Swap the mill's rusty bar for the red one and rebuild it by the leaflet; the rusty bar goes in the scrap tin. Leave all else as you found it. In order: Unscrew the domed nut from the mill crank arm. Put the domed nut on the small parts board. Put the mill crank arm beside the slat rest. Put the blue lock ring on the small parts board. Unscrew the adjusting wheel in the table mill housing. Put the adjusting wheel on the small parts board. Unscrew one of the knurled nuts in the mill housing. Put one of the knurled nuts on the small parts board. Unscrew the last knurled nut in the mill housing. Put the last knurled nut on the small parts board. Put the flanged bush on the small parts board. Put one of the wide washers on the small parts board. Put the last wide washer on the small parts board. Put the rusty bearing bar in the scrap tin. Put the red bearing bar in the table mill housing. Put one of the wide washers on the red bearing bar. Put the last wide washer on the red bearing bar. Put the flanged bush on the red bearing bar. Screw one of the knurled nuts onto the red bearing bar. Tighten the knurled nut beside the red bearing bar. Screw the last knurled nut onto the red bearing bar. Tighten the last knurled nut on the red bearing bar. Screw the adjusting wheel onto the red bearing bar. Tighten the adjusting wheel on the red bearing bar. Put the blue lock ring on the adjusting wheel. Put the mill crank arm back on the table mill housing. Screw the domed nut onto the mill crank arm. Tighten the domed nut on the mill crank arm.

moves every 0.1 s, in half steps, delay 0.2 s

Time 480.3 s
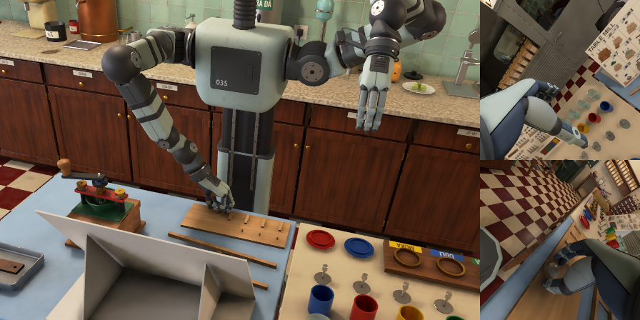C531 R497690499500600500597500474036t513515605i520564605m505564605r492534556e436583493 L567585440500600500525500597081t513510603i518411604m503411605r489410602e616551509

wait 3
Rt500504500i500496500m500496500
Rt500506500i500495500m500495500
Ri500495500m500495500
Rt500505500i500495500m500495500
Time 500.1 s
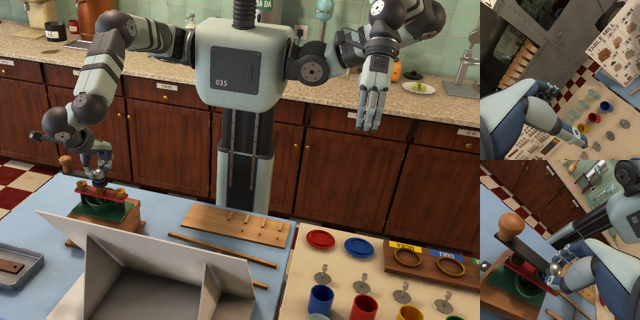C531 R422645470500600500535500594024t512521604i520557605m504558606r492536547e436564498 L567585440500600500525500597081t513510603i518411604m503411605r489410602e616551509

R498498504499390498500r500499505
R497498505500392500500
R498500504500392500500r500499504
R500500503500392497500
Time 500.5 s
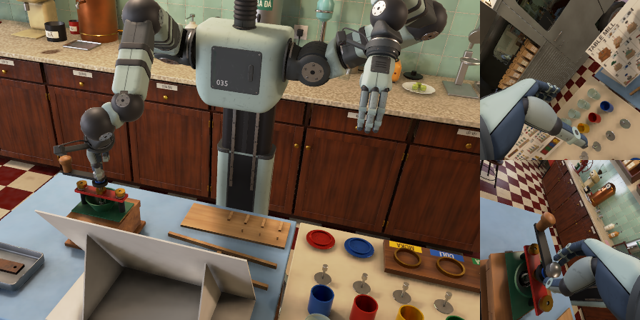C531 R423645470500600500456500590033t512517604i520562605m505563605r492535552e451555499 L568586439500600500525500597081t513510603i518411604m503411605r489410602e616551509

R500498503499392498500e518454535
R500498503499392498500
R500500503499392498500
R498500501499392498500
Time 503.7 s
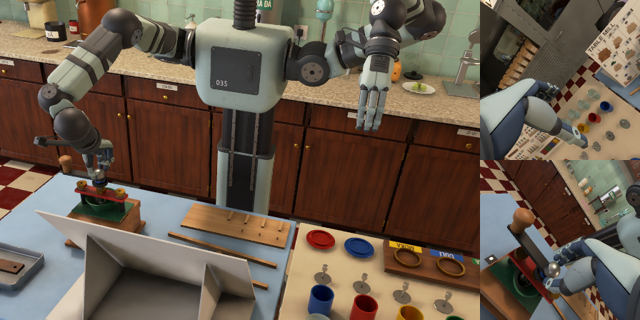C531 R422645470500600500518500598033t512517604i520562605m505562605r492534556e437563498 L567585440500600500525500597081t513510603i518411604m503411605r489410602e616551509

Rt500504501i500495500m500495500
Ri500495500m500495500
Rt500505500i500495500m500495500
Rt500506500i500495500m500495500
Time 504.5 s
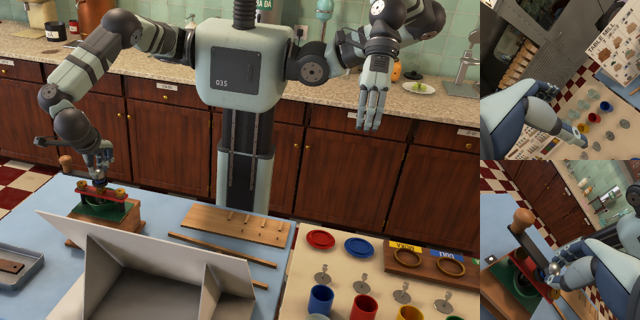C531 R422645470500600500518500598022t512522605i520556605m505556606r492534556e437563498 L567585440500600500525500597081t513510603i518411604m503411605r489410602e616551509

Rt502520493i499489497m500490496
R498500504500524500500
R498500504500570500500t502519494i498488497m499489496r500500498
R498500504500600500500t502519494r500500498
R498500504500608500500r500500498
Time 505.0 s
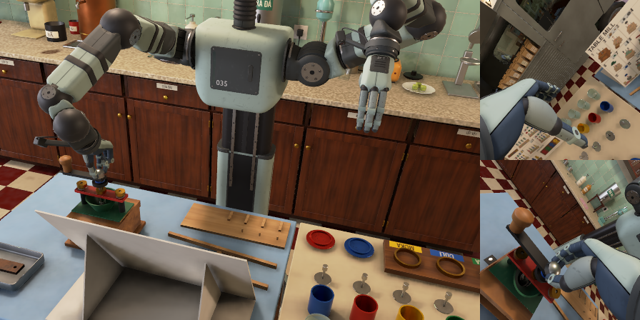C531 R423645470500600500524500597018t512524604i520555605m506555605r492534553e434563498 L568586439500600500525500597081t513510603i518411604m503411605r489410602e616551509

R501500504498610501500m500491496r500500498
R503500503498610501500
R501500502500610500500t504520493r500500498e456460560
R501500502500610500500
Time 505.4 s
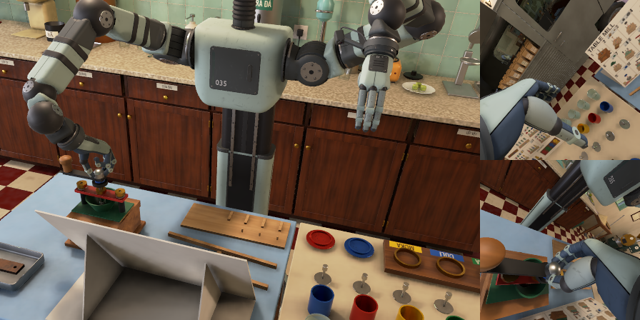C531 R422645470500600500591500541018t512523604i520554606m505554605r492534550e416556512 L567585440500600500525500597081t513510603i518411604m503411605r489410602e616551509

R503500503500610500500
R503500503500608500500m500492497r500501498
R503500503501608502500
R503500503501610502500
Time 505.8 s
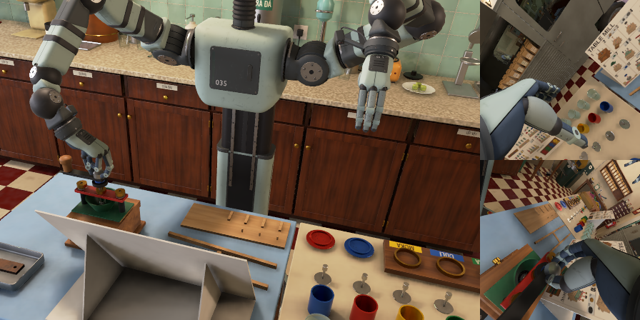C531 R422645470500600500592500460018t512523604i520554606m505553605r492534549e411546525 L567585440500600500525500597081t513510603i518411604m503411605r489410602e616551509

R503500503500610503500
R503500503501610502500r499501500
R503500503501604502500
R503500503501592502500e555478475
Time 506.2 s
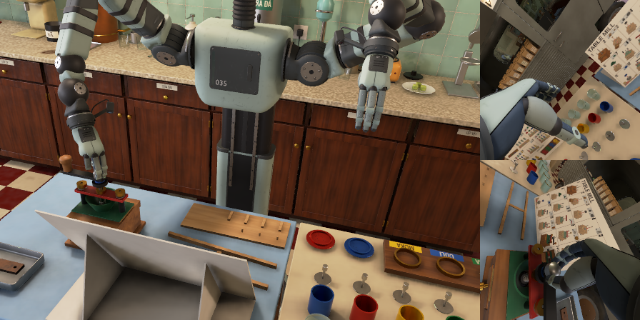C531 R422645470500600500542500409018t511523604i520554606m505554605r492535547e413540531 L567585440500600500525500597081t513510603i518411604m503411605r489410602e616551509

R503500503501586502500e552488468
R503500503501584502500
R500500503501584502500
R501500502501588502500t505521493i499490496
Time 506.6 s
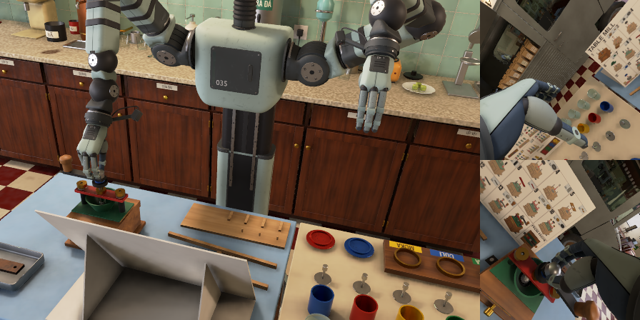C531 R422645470501600500471500404018t511523604i520554606m505554605r491536547e424534527 L567585439500600500525500597081t513510603i518411604m503411605r489410602e616551509

R501500502501598502500
R498500501501606502500
R497498500501610502500
R497498500500612503500
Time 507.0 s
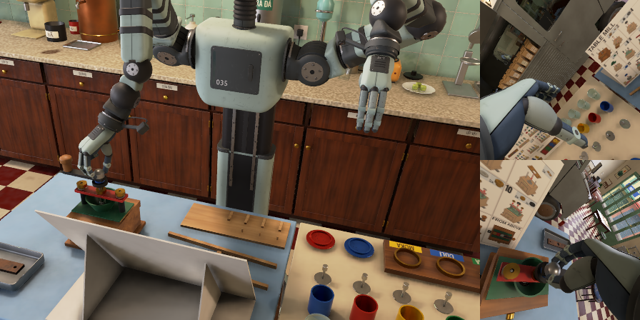C531 R422645470500600500417500444018t512523604i520554605m505554605r491536547e445535515 L568585440500600500525500597081t513510603i518411604m503411605r489410602e616551509

R497498500500612503500
R496498498500612500500
R496498498500610500500
R494498500500610500500
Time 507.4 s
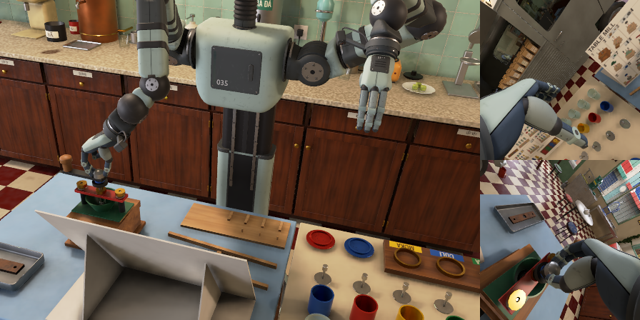C531 R423645470499600500403500523018t512523604i520554605m505554605r491536547e453544506 L568585440500600500525500597081t513510603i518411604m503411605r489410602e616551509

R496498501498612501500
R496498501498612501500
R496498501500610500500t506521493i498490497
R496498501500610500500
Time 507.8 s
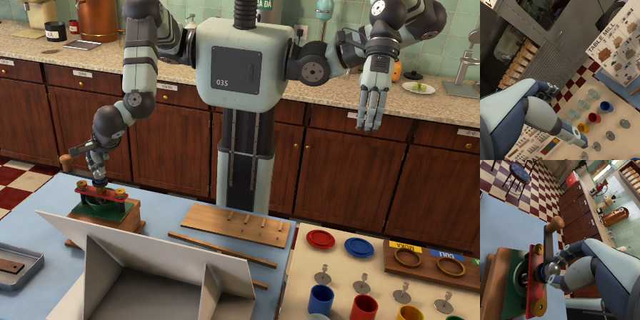C531 R423645470500600500452500588018t511523604i520554605m505554605r491536547e449556499 L568585439500600500525500597081t513510603i518411604m503411605r489410602e616551509

R496500501498610501500e433534503
R495500504497594500500e419514517
R495498504499552498500
hold
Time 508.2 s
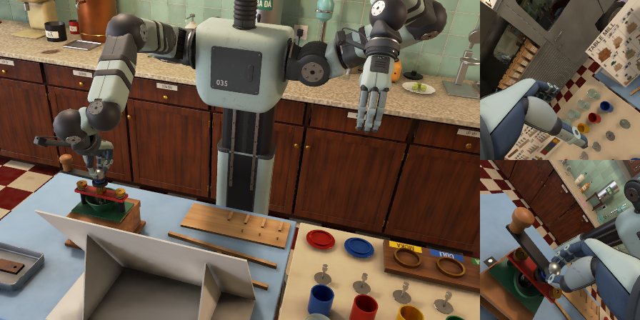C531 R423645470499600501533500594018t512524604i520555605m505554605r491536547e437566497 L568586439500600500525500597081t513510603i518411604m503411605r489410602e616551509

hold
R497500503499498498500t506517495i498490497m499492497
R495500504499496498500t502507498i499496499m500497499
R495498504497494500500t499500500i500501500m500501500
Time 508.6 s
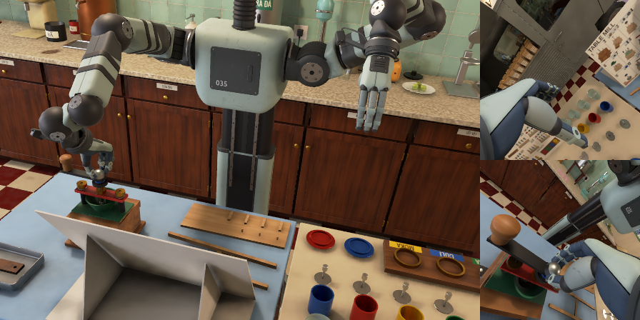C531 R423645470500600501554500584018t512524604i520555605m505554605r491536547e431567498 L568585439500600500525500597081t513510603i518411604m503411605r489410602e616551509

R497500503497494500500t499500500
R497500503499494498500t499500500i500501500m500501500
R497500503499486498500t500499500m500501500
R497498503499450498500t500498500i500502500m500502500
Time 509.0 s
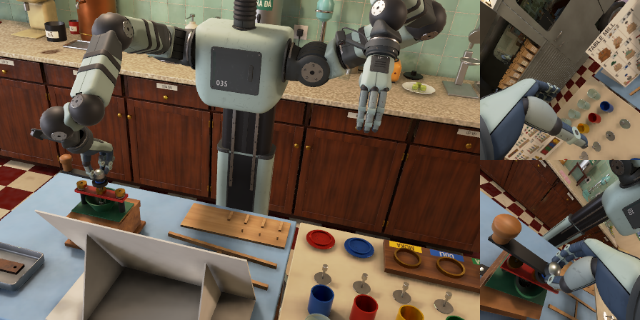C531 R423645470499600500551500586022t512522605i520556606m505556606r491536547e431566498 L567585440500600500525500597081t513510603i518411604m503411605r489410602e616551509

R497498503500412500500t501494500i500506500m501506500r500499502
R501498502502394499500m501506499r500499504
R501498502502392499500t501496500i500504500r500499504
R500498503499392498500m500501500r501499505
